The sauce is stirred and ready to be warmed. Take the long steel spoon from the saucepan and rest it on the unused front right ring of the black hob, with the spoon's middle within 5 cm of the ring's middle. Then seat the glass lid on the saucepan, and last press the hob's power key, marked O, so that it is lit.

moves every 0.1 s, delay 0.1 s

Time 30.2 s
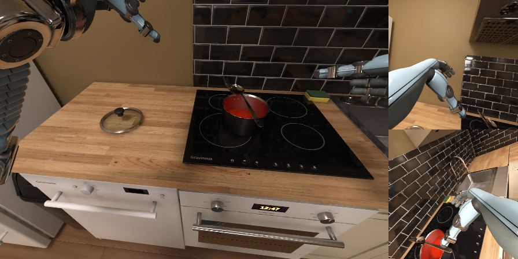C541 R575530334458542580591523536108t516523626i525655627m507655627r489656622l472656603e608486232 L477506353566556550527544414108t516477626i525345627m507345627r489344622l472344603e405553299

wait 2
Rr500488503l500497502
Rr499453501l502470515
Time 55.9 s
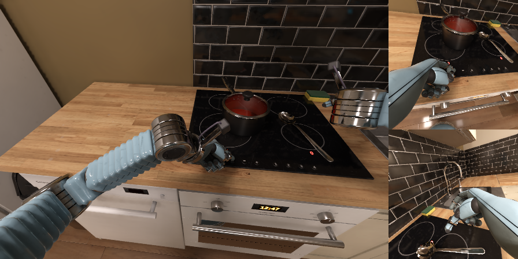C541 R609562361491565576599495516054t516554628i526625628m507625627r491563571l480561563e617515263 L526595324562565456489451413000t535381585i531333627m506438569r491442563l479442557e428584295

L496466510502500499500i501500500
L491465522504499497500
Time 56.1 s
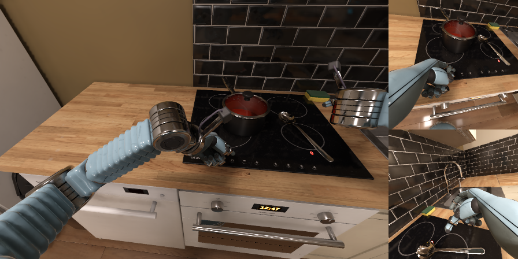C541 R609562361491564576599495516054t516554628i526625628m507625627r491563571l480561563e617515263 L525586326563565457489453413000t535381586i530332627m506438569r491442563l479442557e429580300

L487467532506498496500i501501501
L485469537507498495500
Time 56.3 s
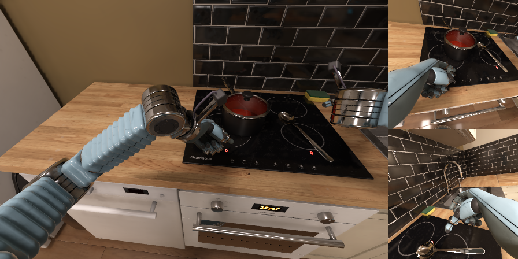C541 R609562361491564576599495516054t516554628i526625628m507625627r491563571l480561563e617515263 L522579333565565461489457411000t535381586i531333627m506438569r491442563l479442557e427576301

L485473535507498496500i500501500
L487478530506499496500
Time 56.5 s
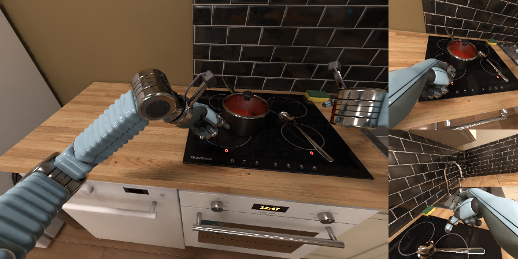C541 R609562361491564576598495516054t516554628i526625628m507625627r491563571l480561563e617515263 L520574340567564464489460409000t535381585i531333627m506438569r491442563l479442557e426575302

L491484522505499497500
L494490513503499498500
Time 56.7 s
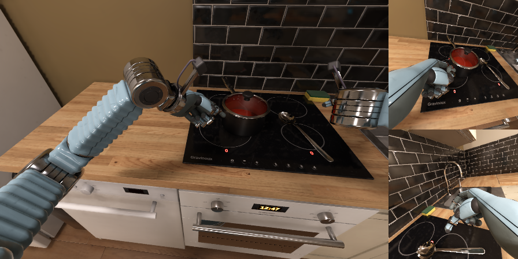C541 R609562361491564576598495516054t516554628i526625628m507625627r491563571l480561563e617515263 L517569346569564466488464407000t535381585i531334627m506438569r491442563l479442557e424572302

L497495507502499499500
hold
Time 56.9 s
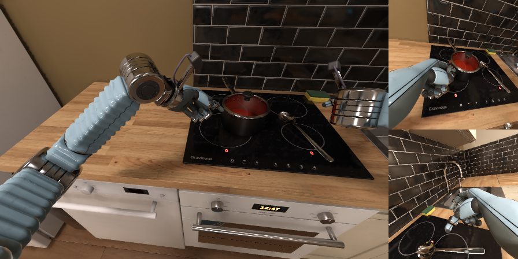C541 R609562361491564576599495516054t516554628i526625628m507625627r491563571l480561563e617515263 L516568348570564468488466407000t535381586i531334627m506438569r491442563l479442557e424571303

L500499500
hold
hold
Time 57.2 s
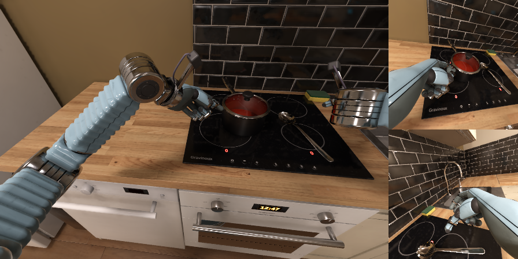C541 R609562361491564576599495516054t516554628i526625628m507625627r491563571l480561563e617515263 L516567349570564469489467406000t535381586i531334627m506438569r491442563l479442557e424571303

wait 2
L501501500
hold
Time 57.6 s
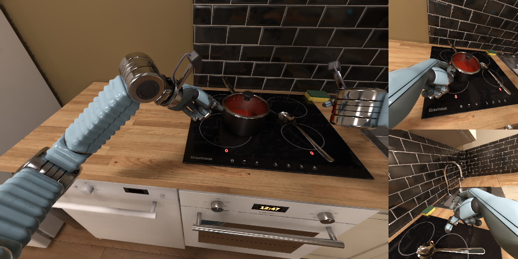C541 R609562361491564576599495516054t516554628i526625628m507625627r491563571l480561563e617515263 L517567349570564469489467406000t535381586i531334627m506438569r491442563l479442557e424571303

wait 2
Lt500502504m500500501
Lt498515520i498503501m500498514
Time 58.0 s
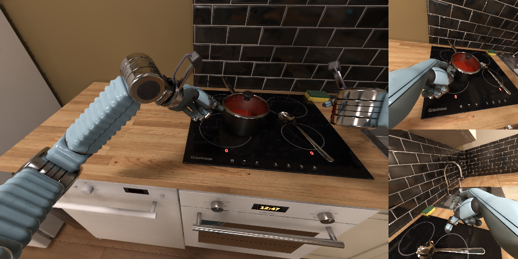C541 R609562361491564576599495516054t516554628i526625628m507625627r491563571l480561563e617515263 L517568349570564469489467406000t535381586i531334627m506438569r491442563l479442557e424571303

Lt492551541i496507501m500473547r500499502l500499501
Lt488574538i495510500m500435557r500499504l501499502
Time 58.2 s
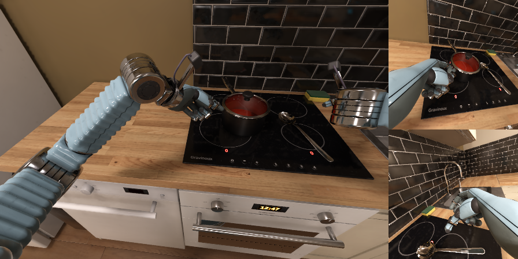C541 R609562361491564576599495516054t516554628i526625628m507625627r491563571l480561563e617515263 L517568349570564469489467406000t534385592i531334627m506438573r491442563l479442557e424571303

Lt485571521m501414539r500496507l501498505
Lt488549502
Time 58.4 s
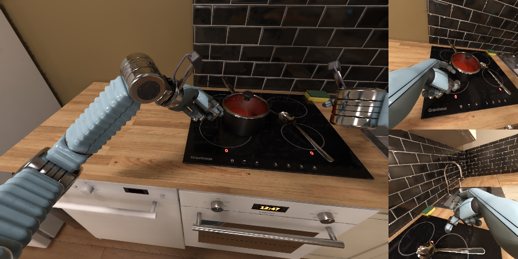C541 R609562361491564576599495516054t516554628i526625628m507625627r491563571l480561563e617515263 L517568349570564469489467406053t526439629i527343628m506396626r491441566l479442559e424571303

Lt493526497
Lt497512497m500489498r499499502l501499501
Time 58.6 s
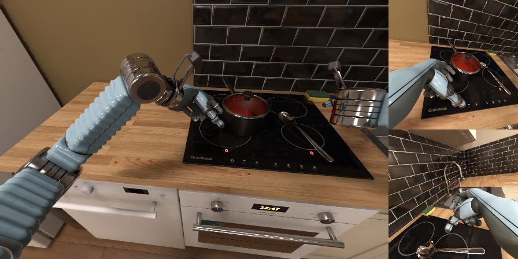C541 R609562361491564576599495516054t516554628i526625628m507625627r491563571l480561563e617515263 L517568349570564469489467406098t519465630i526344627m506356630r491438569l479441561e424571303

Lt499506498l501499501
hold
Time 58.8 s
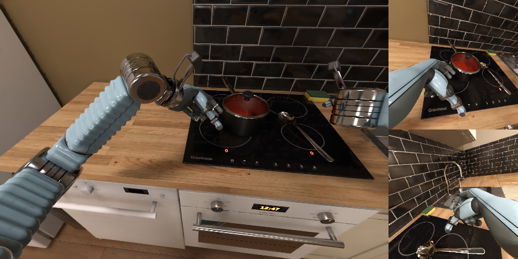C541 R609562361491564576599495516054t516554628i526625628m507625627r491563571l480561563e617515263 L517568349570564469489467406108t516475627i526344627m506348628r491438570l479440562e424571303

hold
Lt500500499
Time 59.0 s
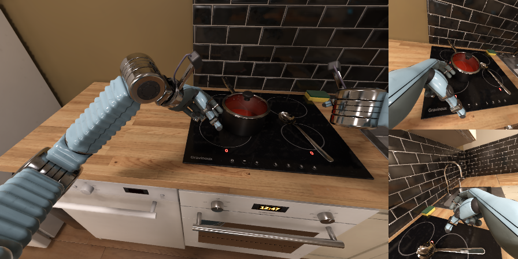C541 R609562361491564576599495516054t516554628i526625628m507625627r491563571l480561563e617515263 L517568349570564469489467406108t516477626i526344627m506345628r490437571l479440563e424571303

Lt500499500
Lt500501500
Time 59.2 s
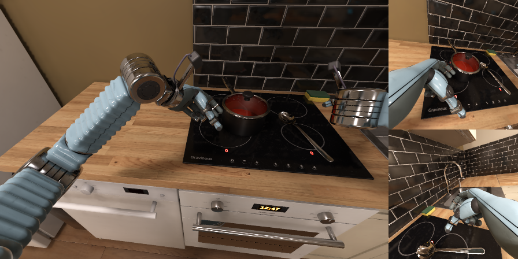C541 R609562361491564576599495516054t516554628i526625628m507625627r491563571l480561563e617515263 L517568349570564469489467406108t516477626i526344627m506345628r490437571l479440563e424571303

Lt500502500
hold
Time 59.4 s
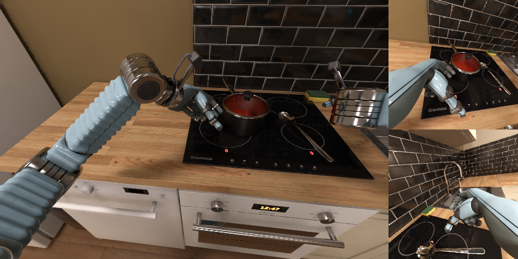C541 R609562361491564576599495516054t516554628i526625628m507625627r491563571l480561563e617515263 L517568349570564469489467406108t516477626i526344627m506345628r490437571l479440563e424571303

hold
hold
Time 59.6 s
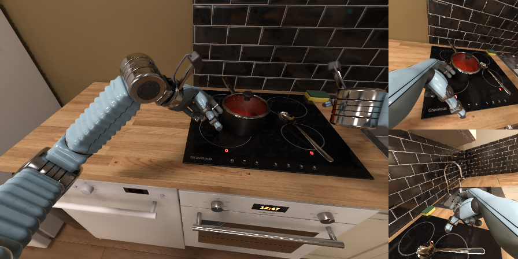C541 R609562361491564576599495516054t516554628i526625628m507625627r491563571l480561563e617515263 L517568349570564469489467406108t516478626i526344627m506345628r490437571l479440563e424571303

hold
hold
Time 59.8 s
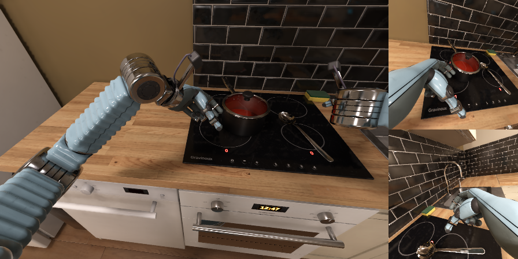C541 R609562361491564576599495516054t516554628i526625628m507625627r491563571l480561563e617515263 L517568349570564469489467406108t516478626i526344627m506345628r490437571l479440563e424571303

done
